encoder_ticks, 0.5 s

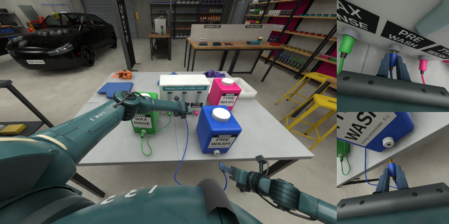R joints 50 64 -95 119 -157 21 81, 389 -153 45, 47 56 -68, 26 -83 -50, 17. L joints 76 9 -113 49 -128 40 96, 692 111 52, 65 4 -76, 35 -91 24, 17. Torso joints 472. Base. Head 18 42. Camera 102 26 587, 71 23 -66, 31 -95 0
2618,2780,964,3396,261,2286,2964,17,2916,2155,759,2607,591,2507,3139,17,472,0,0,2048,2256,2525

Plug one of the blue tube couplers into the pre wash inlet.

2630,2774,955,3387,278,2283,2956,0,2892,2121,765,2509,602,2461,3099,0,471,0,0,2048,2256,2525
